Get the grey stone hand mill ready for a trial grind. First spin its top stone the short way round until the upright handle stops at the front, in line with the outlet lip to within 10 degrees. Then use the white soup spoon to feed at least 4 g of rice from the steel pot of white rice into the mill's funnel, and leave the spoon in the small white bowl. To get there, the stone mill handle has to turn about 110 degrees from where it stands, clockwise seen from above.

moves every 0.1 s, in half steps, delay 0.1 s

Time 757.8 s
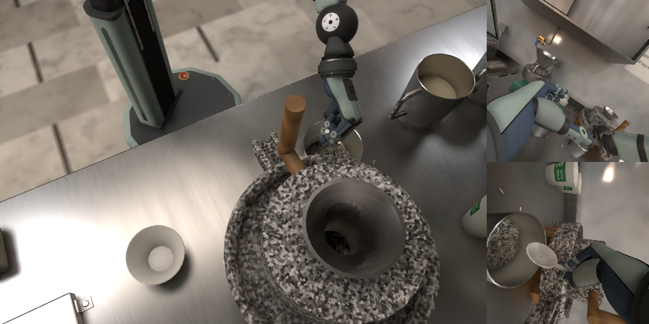C565 R534647334456576453566491425000t513535603i514544605m505538553r492530552e495564401 L568584436452512413412499548081t513510603i518411604m503411605r489410602e521556535

R496506501499500502500
R496514501497498503500
R498528501493498504500e516536498
R500542500489498507500e521554494
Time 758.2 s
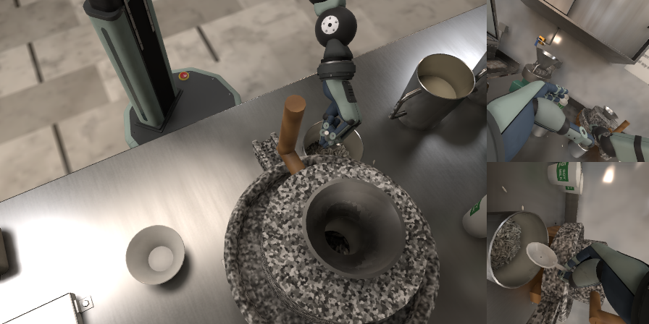C565 R534650334455575451566490426000t513535603i514544605m505538553r492530552e496566402 L568584436452512413412499548081t513510603i518411604m503411605r489410602e521556535

R500548500488498508500e523566502
R500548500488496508500e519564507
R498542501489496507500e516560504
R498534501491498505500e510552499
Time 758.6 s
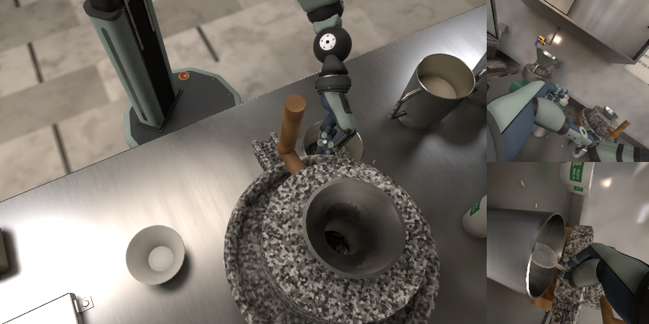C565 R535660334452567443569488428000t513535603i514544605m505538553r492530552e500578402 L568584436452512413412499548081t513510603i518411604m503411605r489410602e521556535

R499528502e505538495
R499522502e506532490
R500518500
R500518500501500498500
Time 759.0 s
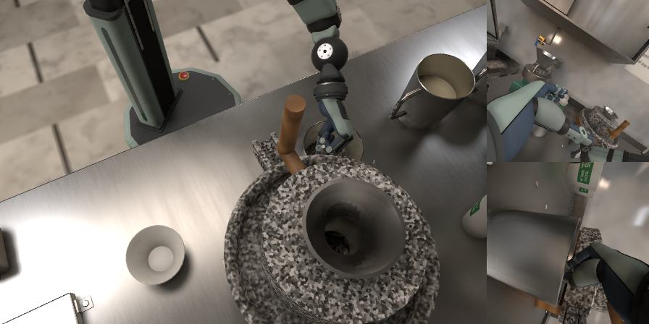C565 R535666335452565441569487429000t513535603i514544605m505538553r492530552e502586401 L568584436452512413412499548081t513510603i518411604m503411605r489410602e521556535

R501516504507502494500
R504514505513504488500
R505512505517506485500
R504512505520508482500
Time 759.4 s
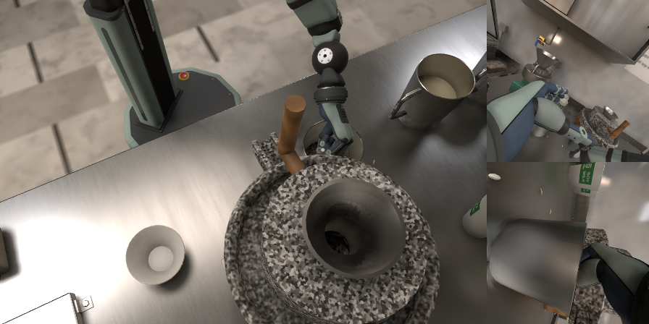C565 R536670336454571447567488426000t513535603i514544605m505538553r492530552e502587399 L568584436452512413412499548081t513510603i518411604m503411605r489410602e521556535

R504510505524510481500
R503510503524510481500
R499510502523514479500
R496508501523516479500e490484470
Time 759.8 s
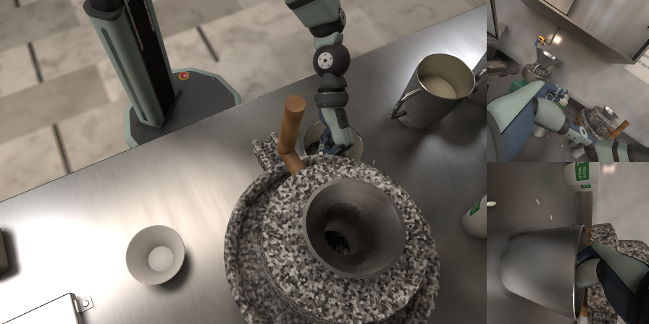C565 R538673337462585464559492420000t513535603i514544605m505538553r492530552e500582393 L568584436452512413412499548081t513510603i518411604m503411605r489410602e521556535

R496504501523516477500
R496502501519518478500
R496500501512514484500
R498498501506508490500
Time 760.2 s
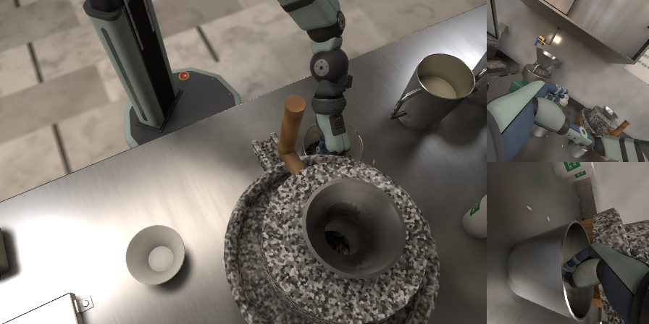C565 R538675338472594482547497412000t513535603i514544605m505538553r492530552e497578385 L568584436452512413412499548081t513510603i518411604m503411605r489410602e521556535

hold
hold
hold
R496498501502500499500
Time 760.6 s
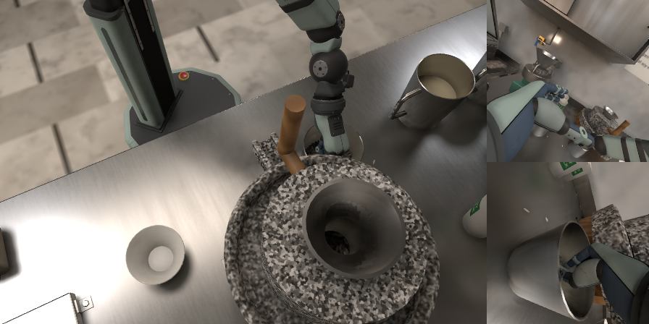C565 R538674338475595483545497411000t513535603i514544605m505538553r492530552e496577384 L568584436452512413412499548081t513510603i518411604m503411605r489410602e521556535

hold
R498498499500500500500
hold
R498498501
